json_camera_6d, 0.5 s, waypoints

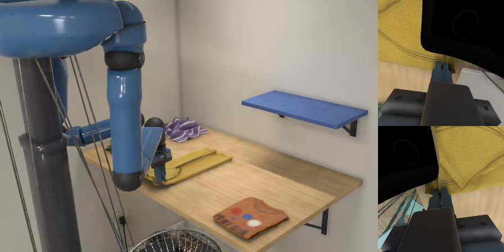R -111 210 1704, 8 92 38, 74 -31 59, 7. L -195 182 1790, 8 92 38, -74 31 -59, 2. Base. Camera 815, -4 -94 -34
{"right": {"position": [-0.111, 0.210, 1.704], "rotation": [-0.663, -0.234, 0.711, 0.744, -0.306, 0.593], "gripper": 0.007}, "left": {"position": [-0.195, 0.182, 1.790], "rotation": [0.665, 0.235, -0.709, -0.742, 0.309, -0.595], "gripper": 0.002}, "base": [0.000, 0.000, 0.000]}

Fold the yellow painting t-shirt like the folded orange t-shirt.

{"right": {"position": [-0.117, 0.212, 1.699], "rotation": [-0.663, -0.233, 0.711, 0.745, -0.299, 0.596], "gripper": 0.007}, "left": {"position": [-0.201, 0.184, 1.786], "rotation": [0.666, 0.234, -0.709, -0.743, 0.302, -0.598], "gripper": 0.000}, "base": [0.000, 0.000, 0.000]}
